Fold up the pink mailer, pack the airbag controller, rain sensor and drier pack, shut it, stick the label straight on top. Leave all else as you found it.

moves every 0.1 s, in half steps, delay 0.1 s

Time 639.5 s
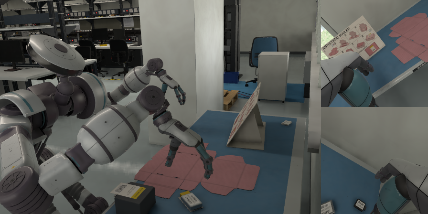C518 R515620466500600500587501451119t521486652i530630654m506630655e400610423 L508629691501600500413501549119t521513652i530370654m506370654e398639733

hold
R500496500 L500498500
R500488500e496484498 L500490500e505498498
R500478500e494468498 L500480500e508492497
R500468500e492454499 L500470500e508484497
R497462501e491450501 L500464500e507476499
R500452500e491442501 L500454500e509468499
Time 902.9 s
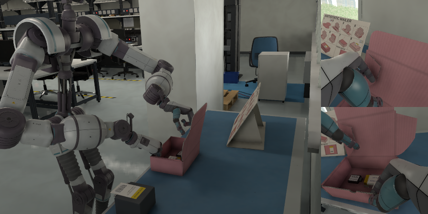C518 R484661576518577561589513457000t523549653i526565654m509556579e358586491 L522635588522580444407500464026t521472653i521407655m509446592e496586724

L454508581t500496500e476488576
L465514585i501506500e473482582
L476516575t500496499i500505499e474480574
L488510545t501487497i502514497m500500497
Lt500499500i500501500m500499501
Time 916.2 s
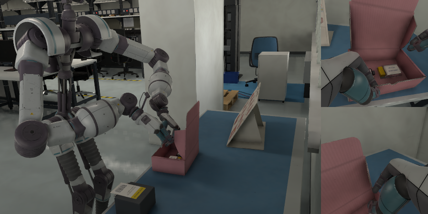C518 R495639562557580521535500406000t523544650i525571651m509553589e365602503 L496660604467577446408487538000t523449652i525433653m509445578e490572750

Rt498485504i497516505m500500503
R502504501
hold
Rm499501502
Ri500501500
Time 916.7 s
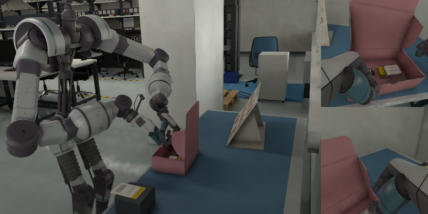C518 R493639562557580521535500406014t521534653i523583655m509553592e364602503 L496660604467577446408487538000t523449652i525433653m509445578e490572750

R501502498
R501502498
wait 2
R497490490492494499500t500498500i499502500
R494476478481486499500t500496500i499505500
R489458463471478497500
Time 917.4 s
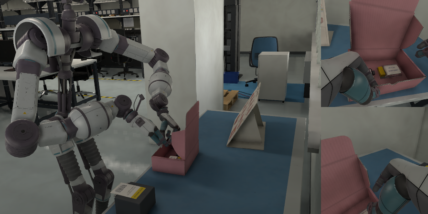C518 R493638560556580520537496407018t521531653i523585655m508554593e363599501 L496660604467577446408487538000t523449652i525433653m509445578e490572750

R489446457463472496500i500503500
R498432462458470496500e487434452
R512424481459468501500e510438459
R530412501458468502500e536448469
R541406517457470504500e556456479
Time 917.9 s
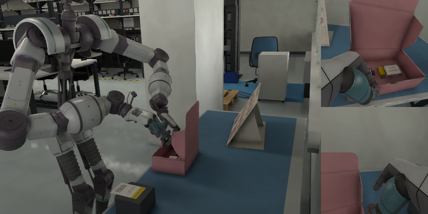C518 R492622552554584506558468426023t521528653i523588655m508554593e363585491 L496660604467577446408487538000t523449652i525433653m509445578e490572750

R549402522457472504500e570458487
R556408527460472508500t501501500i500499500e581458492
R573426532465474512500e598464503
R592446533470478516500t500502500i500497500e615468514
R595466532478484517500t500502500i500497499e613472524
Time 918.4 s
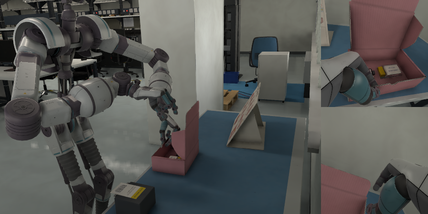C518 R504602557550586490574452453022t521528653i523588655m508554593e379577489 L496660604467577446408487538000t523449652i525432653m509445578e490572750

R582488527485488520500t501507499i501492498m500500498e596476524
R552516517497492523500t500501500i500499500m500500501e562486518
R524534503504496523500t500503500i500496500m501500500e532494511
R508536497508500518500t499498501i499503501m500500501e511498505
R503528497507500514500i499500500
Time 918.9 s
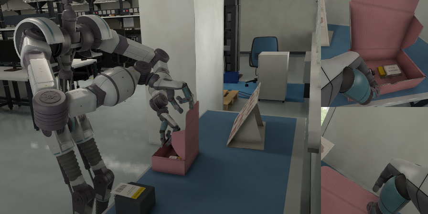C518 R520602562533593486587464466015t522533653i523583654m509554592e400572494 L496660604467577446408487538000t523449652i525433653m509445578e490572750

R503516499505500509500t500502500i500498500
Rt500506500i501496500
hold
Rt500505500i501496500
R501502498t500504500i500496500
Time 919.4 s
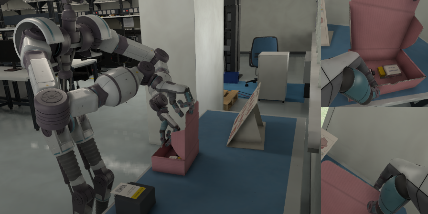C518 R520605562529595489588469465010t522537653i524580655m508554592e400572494 L496660604467577446408487538000t523449652i525433653m509445578e490572750

Rt500504500i500496500
Rt500504500i500496500
Rt499504500i500496500
Rt499504500i500496500
Rt500504500i501496500
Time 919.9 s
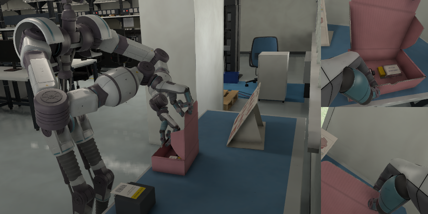C518 R520605562529595489588469465002t522542653i524575655m508554592e400572494 L496660604467577446408487538000t523449652i525433653m509445578e490572750

Rt500505500i500495500
Rt500505500i500495500
Rt500505500i500495500
Rt500504500
Rt501509496i502490496m500500499
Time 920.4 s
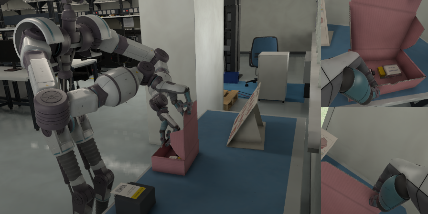C518 R520605562529595489588469465000t521548654i524569656m508554592e400572494 L496660604467577446408487538000t523449652i525433653m509445578e490572750

Rt502520492i504479491m500500496
Rt504528487i506472486
Ri505474487m500500496
Rt503527488i505473487m501500496
Ri505474488m501500496
